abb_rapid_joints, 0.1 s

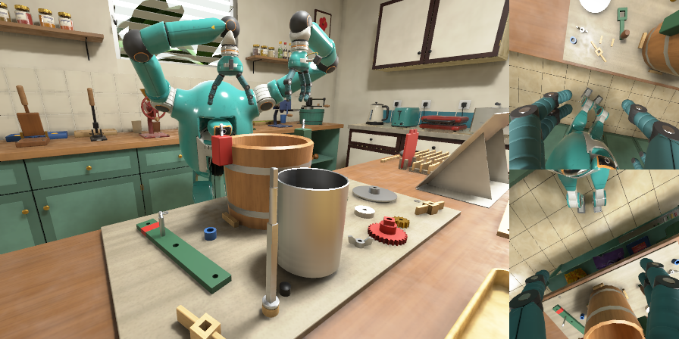R joints 142 39 -69 97 120 -100 4, 369 43 298, 0 0 -100, 0 100 0, 126, tips 0 -75 146, 12 74 147, -12 74 147. L joints 154 89 -97 108 -57 103 -5, 420 276 311, 0 0 -100, 57 -82 0, 72, tips 0 49 146, 12 -40 147, -12 -40 147. Torso joints 387. Base. Camera 1269 -44 296, -94 18 -28, 19 98 0
T_ROB_R: MoveAbsJ [141.7,39.1,-68.7,97.1,120.2,-99.8,4.3], vmax, fine, tool0;
T_ROB_R: g_MoveTo 126.1;
T_ROB_R: Set_thumb [0.0,-74.9,145.6];
T_ROB_R: Set_index [11.5,73.6,146.7];
T_ROB_R: Set_middle [-11.5,73.6,146.7];
T_ROB_L: MoveAbsJ [154.5,89.3,-97.0,107.9,-57.4,102.9,-4.5], vmax, fine, tool0;
T_ROB_L: g_MoveTo 71.8;
T_ROB_L: Set_thumb [0.0,49.4,146.1];
T_ROB_L: Set_index [11.5,-39.5,146.9];
T_ROB_L: Set_middle [-11.5,-39.5,146.9];
Set_torso [386.5];
Set_base [0.0,0.0,0.0];

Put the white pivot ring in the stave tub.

T_ROB_L: MoveAbsJ [154.5,89.5,-97.0,107.8,-57.3,102.9,-4.8], vmax, fine, tool0;
T_ROB_L: g_MoveTo 59.7;
T_ROB_L: Set_thumb [0.0,40.4,146.1];
T_ROB_L: Set_index [11.5,-34.5,146.9];
T_ROB_L: Set_middle [-11.5,-34.5,146.9];
